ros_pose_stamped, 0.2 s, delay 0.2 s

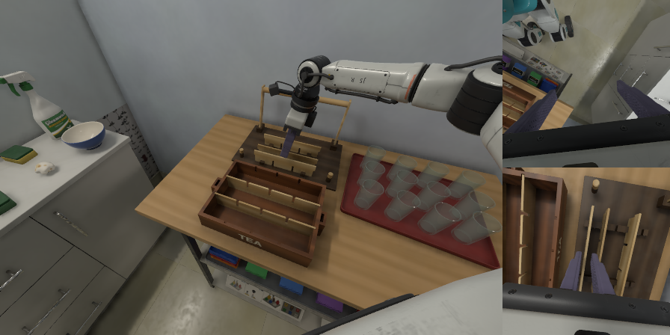R 589 -280 90, 9 11 -99, 77 -64 0, 20. L 337 330 322, 0 0 -100, 0 100 0, 128. Base. Head -17 46. Camera 147 -24 521, 67 -21 -72, -30 -96 0
right_pose: {position: {x: 0.5890, y: -0.2803, z: 0.0898}, orientation: {x: -0.902, y: -0.425, z: -0.063, w: 0.029}}
right_gripper: {position: 0.0203}
left_pose: {position: {x: 0.3373, y: 0.3302, z: 0.3221}, orientation: {x: -0.001, y: 1.000, z: 0.000, w: 0.001}}
left_gripper: {position: 0.1280}
base: {forward: 0.0000, left: 0.0000, turn_left: 0.000}
head: {pan: -0.300, tilt: 0.798}

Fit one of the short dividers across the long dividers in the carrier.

right_pose: {position: {x: 0.5886, y: -0.2793, z: 0.0629}, orientation: {x: -0.903, y: -0.425, z: -0.063, w: 0.029}}
base: {forward: -0.0003, left: 0.0000, turn_left: 0.000}
head: {pan: -0.297, tilt: 0.798}
